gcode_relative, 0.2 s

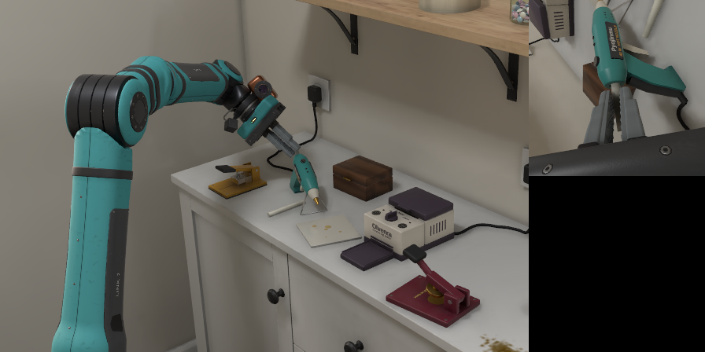R 763 333 109, 38 -66 -65, -41 51 -76, 9. Camera -308 -1172 869, 50 76 -41, 82 -57 -7

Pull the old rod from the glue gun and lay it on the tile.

G91 G1 X4.2 Y11.3 Z5.4 A-0.1 B0.0 C0.0 S6.4
